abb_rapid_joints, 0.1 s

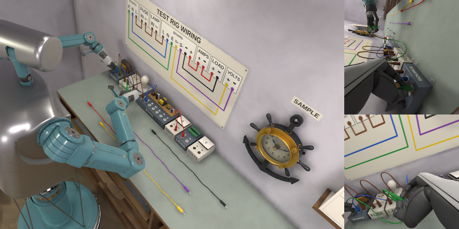R joints 50 21 -67 108 -1 -56 125, 531 65 147, 29 82 -50, 94 -34 0, 1, tips 18 35 106, 19 57 108, 7 45 64. L joints 65 47 -58 55 114 -58 -114, 627 350 69, 52 -2 -85, 0 100 -3, 0, tips 10 -35 123, 16 -55 125, 7 -45 63. Torso joints 296. Base. Camera -82 -793 1136, 52 44 -73, 75 -65 13
T_ROB_R: MoveAbsJ [50.1,20.8,-67.5,107.8,-1.5,-56.1,124.9], vmax, fine, tool0;
T_ROB_R: g_MoveTo 0.8;
T_ROB_R: Set_thumb [18.1,34.9,106.0];
T_ROB_R: Set_index [18.8,56.6,108.0];
T_ROB_R: Set_middle [6.6,44.9,64.3];
T_ROB_L: MoveAbsJ [64.8,47.4,-58.4,54.9,113.8,-58.0,-114.0], vmax, fine, tool0;
T_ROB_L: g_MoveTo 0.0;
T_ROB_L: Set_thumb [10.1,-35.4,123.0];
T_ROB_L: Set_index [16.2,-54.7,125.1];
T_ROB_L: Set_middle [6.7,-45.2,62.7];
Set_torso [296.3];
Set_base [0.0,0.0,0.0];

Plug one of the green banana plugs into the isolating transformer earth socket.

T_ROB_R: MoveAbsJ [50.2,20.6,-67.5,107.5,-1.3,-56.0,124.8], vmax, fine, tool0;
T_ROB_R: g_MoveTo 0.0;
T_ROB_R: Set_thumb [17.7,38.6,104.0];
T_ROB_R: Set_index [18.9,53.6,105.8];
T_ROB_R: Set_middle [6.6,44.9,64.9];
T_ROB_L: MoveAbsJ [64.4,46.4,-58.2,52.5,113.8,-58.3,-115.5], vmax, fine, tool0;
T_ROB_L: Set_thumb [16.7,-55.4,116.0];
T_ROB_L: Set_index [20.6,-33.4,115.1];
T_ROB_L: Set_middle [6.7,-45.3,62.7];
Set_base [-0.1,0.0,0.0];
